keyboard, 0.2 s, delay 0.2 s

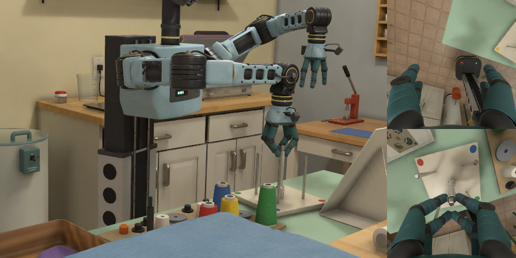R 259 373 1659, 0 100 0, -93 0 -36, 10, tips 18 -13 130, 19 13 131, -19 5 128, -19 -5 128. L 418 209 2010, 0 100 0, -49 0 -87, 112, tips 19 66 131, 19 -66 131, -19 -66 131, -19 66 131. Base. Camera 524, 1 19 98, 100 -3 0

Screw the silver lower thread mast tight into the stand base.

R> d8 w1 e23 x10 thumb 0 1 -1 index 0 -2 -2 middle 0 -2 -1 ring 0 2 -1
